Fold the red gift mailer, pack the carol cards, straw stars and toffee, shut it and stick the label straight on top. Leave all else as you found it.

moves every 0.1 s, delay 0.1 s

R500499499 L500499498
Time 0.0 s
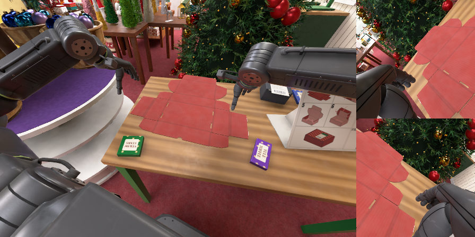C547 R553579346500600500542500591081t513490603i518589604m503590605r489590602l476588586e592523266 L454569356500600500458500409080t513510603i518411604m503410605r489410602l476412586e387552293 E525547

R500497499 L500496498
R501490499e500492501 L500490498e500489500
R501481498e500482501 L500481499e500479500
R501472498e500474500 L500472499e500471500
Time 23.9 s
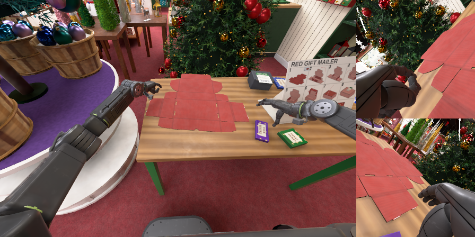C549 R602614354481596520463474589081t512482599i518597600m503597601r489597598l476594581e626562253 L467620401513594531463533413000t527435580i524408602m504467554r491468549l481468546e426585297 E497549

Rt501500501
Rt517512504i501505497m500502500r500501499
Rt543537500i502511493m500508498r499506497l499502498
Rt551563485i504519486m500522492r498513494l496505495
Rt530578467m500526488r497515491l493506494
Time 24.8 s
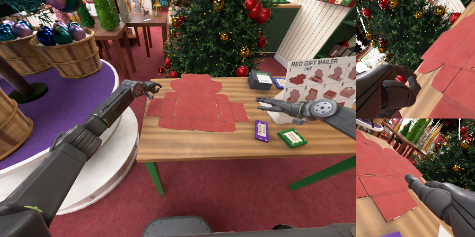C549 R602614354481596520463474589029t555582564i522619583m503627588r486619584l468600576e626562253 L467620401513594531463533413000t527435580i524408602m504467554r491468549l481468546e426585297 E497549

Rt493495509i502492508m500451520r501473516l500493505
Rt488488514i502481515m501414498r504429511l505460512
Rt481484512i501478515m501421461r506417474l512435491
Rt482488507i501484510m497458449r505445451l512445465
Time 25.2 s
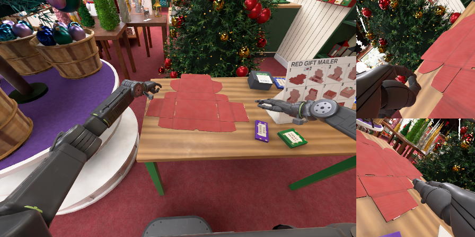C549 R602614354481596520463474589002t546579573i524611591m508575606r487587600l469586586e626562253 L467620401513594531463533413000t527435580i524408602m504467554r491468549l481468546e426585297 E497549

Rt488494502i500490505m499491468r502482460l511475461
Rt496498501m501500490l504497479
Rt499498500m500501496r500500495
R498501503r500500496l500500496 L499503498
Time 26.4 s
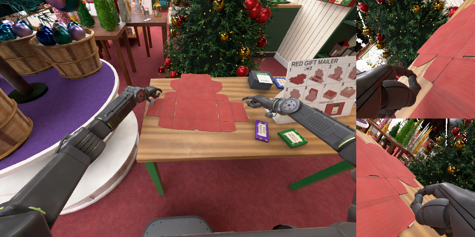C549 R592626380481592534472461588000t528566579i524592602m504534553r492531550l481531546e611579275 L467628400511595530465532412000t527435580i524408602m504467554r491468549l481468546e429588296 E497549

R480513532506505499500
R489505516
hold
hold
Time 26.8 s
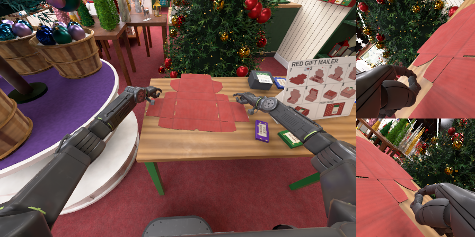C549 R586630391483590540477456587000t528566579i524592602m504534553r492531550l481531546e604583281 L467628400511595530465532412000t527435580i524408602m504467554r491468549l481468546e429588296 E497549

hold
hold
hold
L499499498
L499498497
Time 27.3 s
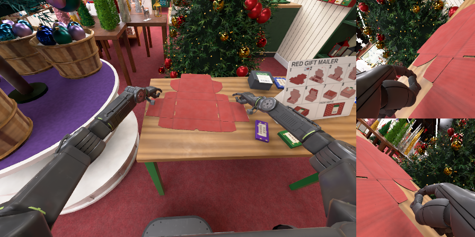C549 R586630391483590541477456587000t528566579i524592602m504534553r492531550l481531546e604583281 L467628400511595530465532412000t527435580i524408602m504467554r491468549l481468546e429588296 E497549

hold
R498499499
hold
hold
R499500498499501499500 L499501498
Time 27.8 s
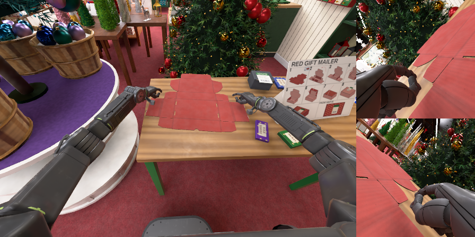C549 R586630392483590541477456587000t528566579i524592602m504534553r492531550l481531546e604583282 L467628400511595530465532412000t527435580i524408602m504467554r491468549l481468546e428588296 E497549

R498509498498501497500 L500511498501499500500
R498518497496501496500 L500522497501498501500
R497522497495500495500 L501527496502498501500
R497519497495500495500 L502524495
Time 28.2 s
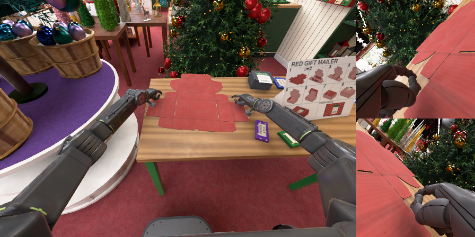C549 R586634391486591538476459588000t528566579i524592602m504534553r492531550l481531546e603583282 L467633400510595531466533412000t527435580i524408602m504467554r491468549l481468546e429589296 E497549

R494511493496498496500 L502515490502500499500
R490504487497496497500 L500507484501502499500
R486500478497494498500e512492492 L493501475499505499500
R484499471496492499500 L486500466498506500500
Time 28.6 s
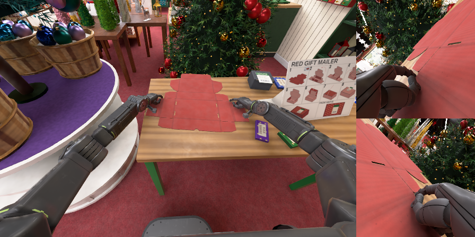C549 R583638388489594534471465589000t527567578i523594602m504534553r492531550l481531546e604583282 L467638395511594532465534413000t527434579i524406601m504467554r491468549l481468546e427594292 E497549

R483498467496491499500 L479500460497507500500
R482498465496491499500t500499501i502498500 L477500458497507500500i500502501
R482498465496491499500t500499501i502497501 L477499458496507500500i500503501
R482498466496491499500i502497501 L477499458496507500500i500503502
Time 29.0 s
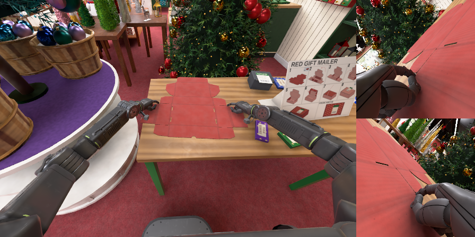C549 R578638377488595529462469587000t528566579i524594601m504534553r492531550l481531546e611579276 L460638382513595529458532415000t527434579i524406601m504467554r491468549l481468546e413597283 E497549

R482499466496491499500 L477499458497506500500i500504502
R482499466497491499500i501496501 L477499458497505500500
R481499466497491499500 L478499457497505501500i501503501
R481499466497491499500 L478499457497505501500e466489472
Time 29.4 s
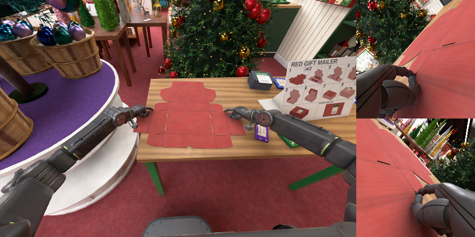C549 R572637366486596524453472584000t528565580i524593601m504534553r492531550l481531546e615577271 L452637368515596526453529417000t527435580i524406602m504467554r491468549l481468546e400597272 E497549

R481499466497492500500i501496502 L478500457496505501500i500503501
R482499466497492500500i501496502 L478499458496504501500i500504501
R482499466497492500500 L478499458496504502500
R481500467497491499500 L478499458496504502500i500505502
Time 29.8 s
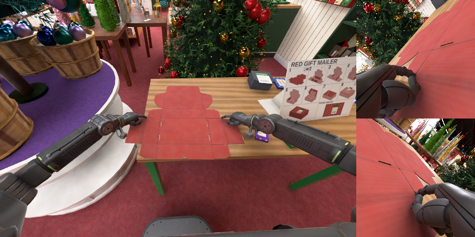C549 R566637354484597520446474580000t528565580i524593602m504534553r492531550l481531546e619574266 L445637354514597522449526418000t527435580i525407601m504467554r491468549l481468546e389592262 E497549

R481500467497491499500 L478499458496504502500
R482500467497491499500 L479499458496504502500
R484500469497492499500 L481498461497504502500
R485500472497493500500i501496501 L483498465497503502500i500501500
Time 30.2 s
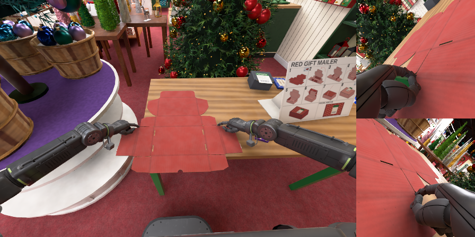C549 R561637345484597517439477575000t528565580i524593602m504534553r492531550l481531546e620573263 L439637342513597518445522419000t527435580i524410603m504467554r491468549l481468546e382587254 E497549

R486500476497494500500 L485498469496502502500i500499499
R488498480498494499500 L486497473496502502500i500498499
R494490488499496499500 L488488484498501501500i500498499
R500479496501498499500 L491478494501500500500
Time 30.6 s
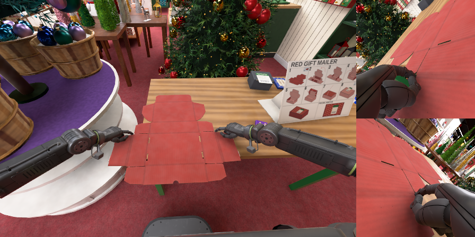C549 R556636337483598513433479571000t528565580i525591602m504534553r492531550l481531546e622571260 L433636331511598514442518420000t527435580i524409602m504467554r491468549l481468546e376578246 E497549

R503463502503500501500 L495462501503500499500i500499500
R503450503504501502500i499502500 L499451502504500498500
R502442501505501503500i499503499 L502442502505500497500
R500443500505501503500 L503443501505500497500
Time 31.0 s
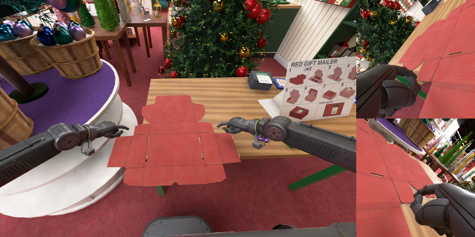C549 R557621337482597517434475571000t528565580i525591603m504534553r492531550l481531546e624565257 L432621332512597519443522421000t527435580i524408602m504467554r491468549l481468546e373571244 E497549

R500459500503500503500 L502459500
hold
hold
hold
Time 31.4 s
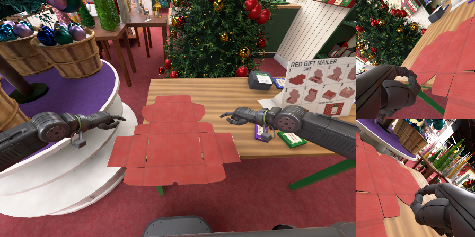C549 R557611338480596520435471570000t528565580i524592602m504534553r492531550l481531546e625561255 L432610333514597521444526422000t527435580i524408602m504467554r491468549l481468546e372567243 E497549

R499499499 L500499499
hold
hold
R500499499
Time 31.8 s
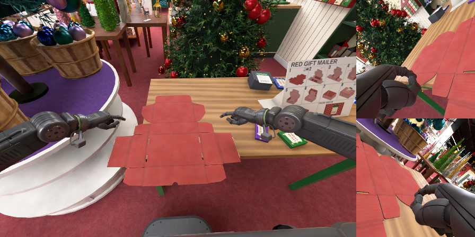C549 R557611338479596520435471570000t528565580i524592602m504534553r492531550l481531546e625561255 L432610332514597521443526422000t527435580i524408602m504467554r491468549l481468546e372567243 E497549

R500496499e501494500 L500496499
R500490499e500488501 L500490499e500490501
R500482499e500481501 L500482499e500482501
R501475499e500477500 L500475499e500476501
R501469499e500473500 L500469499e500473501
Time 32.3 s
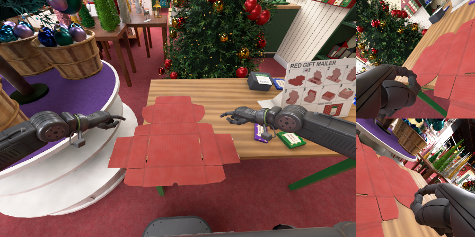C549 R557610338479596520435471570000t528565580i524592602m504534553r492531550l481531546e626559255 L432610332514597521443526422000t527435580i524408602m504467554r491468549l481468546e372565243 E497549

R500468499e500472500 L500468499e500472501
R500469499e500472500 L500469499e500473500
R500471499e500473501 L500471499e500473500
R500473499e500474501 L500473499e500474501
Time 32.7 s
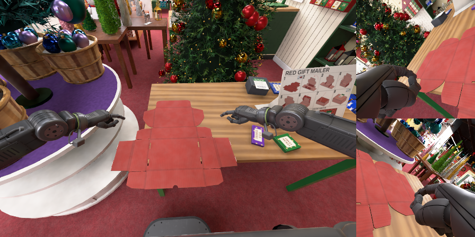C549 R557609338479596520435471570000t528565580i524592602m504534553r492531550l481531546e626559255 L432609332514597521443526422000t527435580i524408602m504467554r491468549l481468546e372565243 E497549

R500475499e500476501 L500475499e500476501
R500477499e500478501 L500477499e500478500
R500477499e500478500 L500477499e500478500
R500477499e500477501 L500477499e501478500
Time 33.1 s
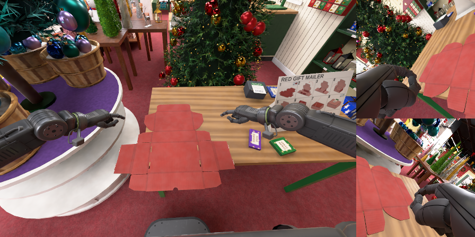C549 R557608338479596520435471570000t528565580i524592602m504534553r492531550l481531546e626560255 L432608332514597521443526422000t527435580i524408602m504467554r491468549l481468546e372566243 E497549

R500474499e500475501 L500474499e500475500
R500475499e500475501 L500475499e500476501
R500476499e500478501 L500476499e500478501
R500480499e500481501 L500480499e500481500
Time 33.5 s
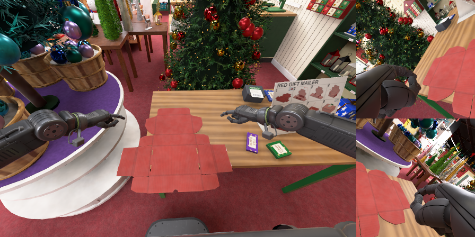C549 R557609338479596520435471570000t528565580i524592602m504534553r492531550l481531546e626559255 L432608332514597521443526422000t527435580i524408602m504467554r491468549l481468546e372565243 E497549

R500484499e499482501 L500484499e501482500
Re499487501 Le501487501
hold
hold
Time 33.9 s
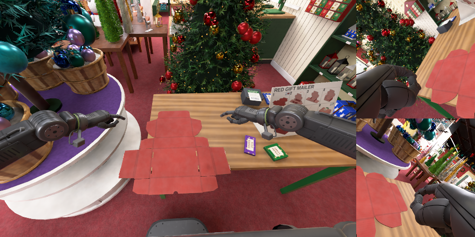C549 R557611338479596520435471570000t528565580i524592602m504534553r492531550l481531546e626561255 L432610332514597521444526422000t527435580i524408602m504467554r491468549l481468546e372567243 E497549

hold
hold
Rt500499502m500499501
Rt499487514i498500501m500498511r500499503l501500501
Rt495464525i495499502m500508535r500499522l502496510
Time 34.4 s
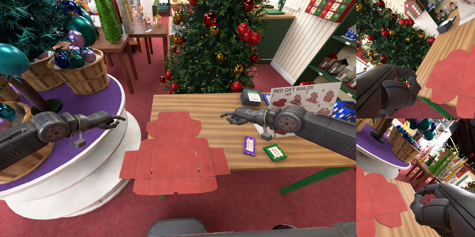C549 R557611338479596520435471570000t527562584i524592602m504533557r492531550l482531546e626561255 L432610332514597521443526422000t527435580i524408602m504467554r491468549l481468546e372567243 E497549

Rt490442522i494497502m500535547r498523548l500505534
Rt488440510m499555537r498553547l496534543
Rt490458500m499546516r498554527l494559527
Rt494478496m500525502r500534505l496547507
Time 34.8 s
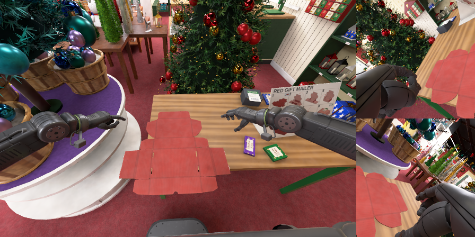C549 R557611338479596520435471570066t517504607i518590604m504574606r490564603l481549589e626561255 L432610332514597521443526422000t527435580i524408602m504467554r491468549l481468546e372567243 E497549

Rm500509499r500515498
Rr500508499l499509496
R493506499500498499500 L499507501500501500500
R479521500498494498500 L498525504498502500500
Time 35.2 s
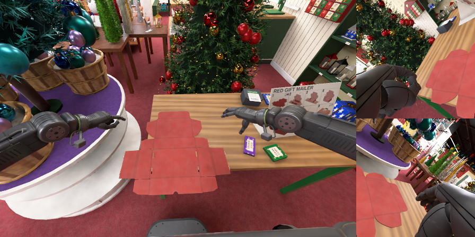C549 R557611338479596520434471570081t513490603i518589604m504589605r490589602l477585587e626561255 L432610332514597521443526422000t527435580i524408602m504467554r491468549l481468546e372567243 E497549

R465536501497490497500 L496542507497502500500
R456545501496487496500 L495553509496502500500
R453546500497486495500 L495556509496502501500
R452545498497486495500 L495556508497502501500
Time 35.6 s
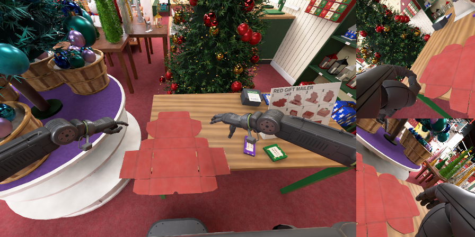C549 R543625338481597513424477561081t513490603i518589604m504589605r490590602l476587586e619571266 L431627335515597517441522422000t527435580i524408602m504467554r491468549l481468546e375575247 E497549

R452544496497487495500 L496555505497502502500
R452544494497487495500e467529533 L497555503497502502500
R452543492498487495500 L497556502497501502500
R451542491498487494500 L498556501497501502500
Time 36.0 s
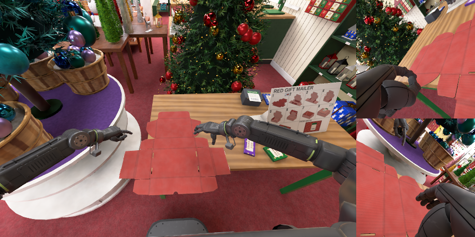C549 R529639337485599507415484550081t513490603i518589604m504589605r490590602l476587586e612580275 L430644337514598513439519423000t527435580i524408602m504467554r491468549l481468546e378582250 E497549

R450541489498487494500 L498556500498501502500
R450540487498487494500 L499555498498501503500
R450539485499487494500 L499547497498500503500
R450538482499487494500 L500529497
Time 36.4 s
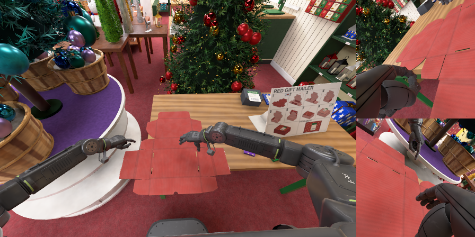C549 R510655333492600502407492535081t513490603i518589604m504589605r490590602l476587586e594592285 L429666337512599509438514423000t527435580i524408602m504467554r491468549l481468546e386594253 E497549

R458535484500489495500 L500512498
R474529489500493496500
R489523494501497497500
R498520498
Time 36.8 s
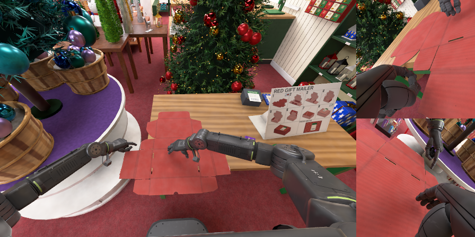C549 R499666329497600500403497525081t513490603i518589604m504589605r490590602l476587586e585597289 L429669337511599509438513423000t527435580i524408602m504467554r491468549l481468546e388596253 E497549

R501516499500501499500
hold
hold
hold
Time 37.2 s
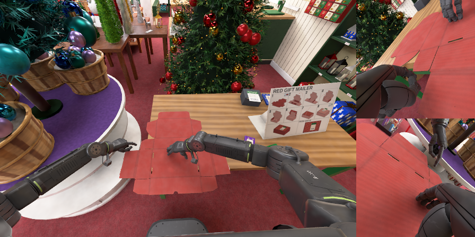C549 R498669330498600502403497526081t512489603i518589604m504589604r490590602l476587586e582599290 L429669337510599509438513423000t527435580i524408602m504467554r491468549l481468546e388596254 E497549

R502509499m499501502
hold
hold
Rt501502500 L501500502
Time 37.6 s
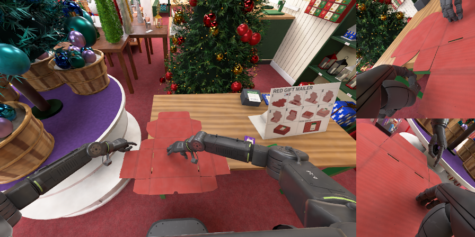C549 R498669330497600502403497526081t512488603i518589604m504589604r490590602l476587586e582599289 L429669338510599509438513423000t527435580i524408602m504467554r491468549l481468546e388596255 E497549

Rm499502502
Rm498502502
Rt501504501
Rt501505501m498502502
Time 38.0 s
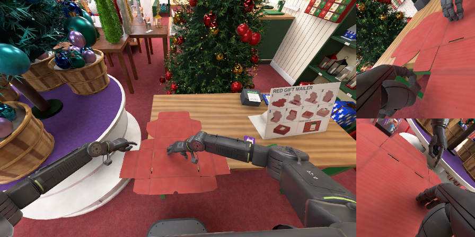C549 R498669330497600502403497526081t512489602i518589604m504589605r490590602l476587586e582599289 L429669338510599509438513423000t527435580i524408602m504467554r491468549l481468546e388596255 E497549

Rt501506502
Rt501507502
hold
Rt502506501m498502501
Rt502505501
hold
Rt501504501m497501501
hold
hold
Rt502504501
hold
Rm497501500
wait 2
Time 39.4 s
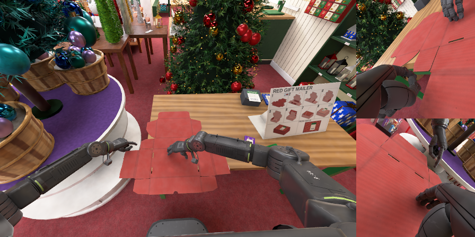C549 R499669330497600502403497525081t512489603i518589604m503590605r490590602l476587586e582599290 L429669338510599509438513423000t527435580i524408602m504467554r491468549l481468546e388596255 E497549

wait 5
Rm497501502
hold
hold
hold
Rt503504501 L505510504495507500500
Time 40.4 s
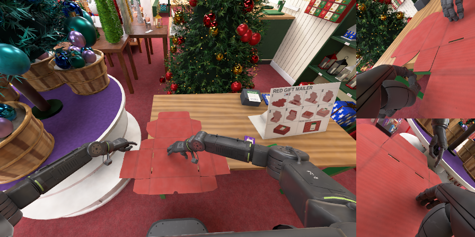C549 R498669330497600502403497525081t512490603i518589604m503590605r490590602l476587586e582599290 L429669338510599509438513423000t527435580i524408602m504467554r491468549l481468546e388596255 E497549

L510519508491513500500
L515525511489518500500
L517522511490519500500
L515506508495516498500
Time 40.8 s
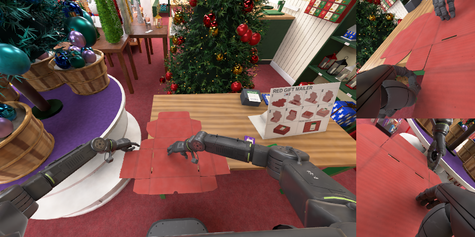C549 R499669330497600502403497525081t512490603i518589604m503590605r490590602l476587586e582599290 L432674340511599500429508430000t527435580i524408602m504467554r491468549l481468546e394600261 E497549

L512487505500512495500
L510472504503509494500
L511465504505507495500i503491497
L518466507508506496500i504490496
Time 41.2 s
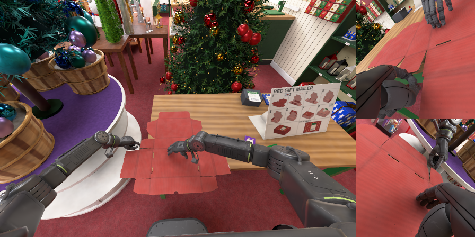C549 R499668330497600502403496525081t513489603i518589604m503588606r490590602l476587586e582599289 L436671342516599495419511443000t527435580i521413604m504467554r491468549l481468546e398600267 E497549

Rm497503500 L524470509511505497500i504494497e492494498
L532479509512505497500
L540488506512504497500
L545499504511503497500
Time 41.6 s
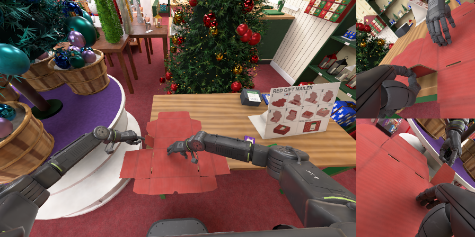C549 R498668330497600502403497525081t513490603i518589604m503589605r490590602l476587586e582599290 L443662345519598505416519449000t527435580i525406601m504467554r491468549l481468546e396599266 E497549

L546508502511501498500i500499500
L538515501510500500500i500499500
L529519500508499501500i499500500
Rm498503501 L521522500507498502500
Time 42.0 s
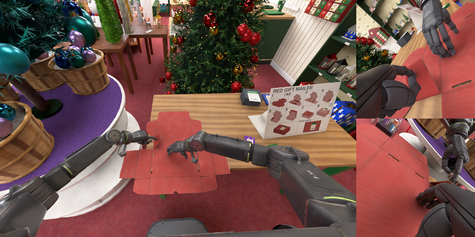C549 R498668330497600502403497525081t513490603i518589604m503589605r490590602l476587586e582599290 L458663346521596517415527454000t527435580i526406601m504467554r491468549l481468546e401603266 E497549

L515523499506497503500i499501500
L509517499
hold
Rm497503501 Li500501500
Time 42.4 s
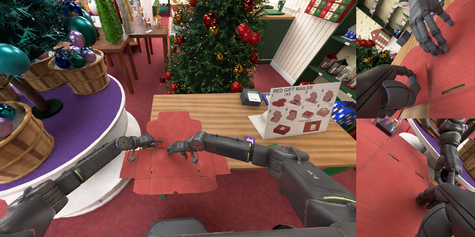C549 R498668330497600502403497525081t513490603i518589604m504590605r490590602l476587586e581599290 L464670346518595524416528454000t527435580i524407601m504467554r491468549l481468546e405608265 E497549

Rt502503500
L500501501i500501501
L499499501501500500500i500502501
Rt501503501 L494489501503501500500
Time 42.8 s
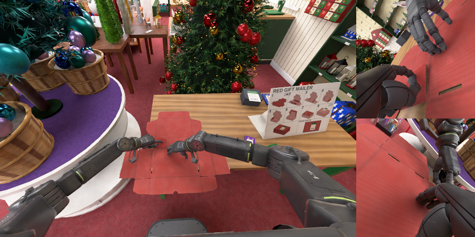C549 R498668330497600502403497525081t513491602i518589604m504590605r490590602l476587586e581599290 L464671346518595525416528454000t527435580i524407602m504467554r491468549l481468546e405608265 E497549

L488477500505501499500i501500500
L481467500508501499500e475485489
L477463499510501500500
L478463496511501500500
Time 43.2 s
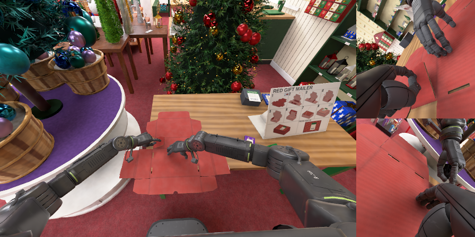C549 R498668330497600502403497525081t513490603i518589604m503590605r490590602l476587586e582599290 L460663346518593531416531456000t527435580i525408602m504467554r491468549l481468546e398604262 E497549

L483468490510501500500
L496486477508502500500i499500500
L509504463506504500500
L518517453505505500500
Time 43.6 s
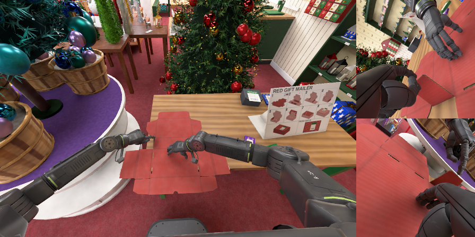C549 R498668330497600502403497525081t513490603i518589604m503590605r490590602l476587586e582599290 L455654342519589541415536462000t527435580i524408602m504467554r491468549l481468546e391601254 E497549

Rm497503500 L521520449504505500500
L520520448504505500500
L520519447504505500500
L519518446504505499500
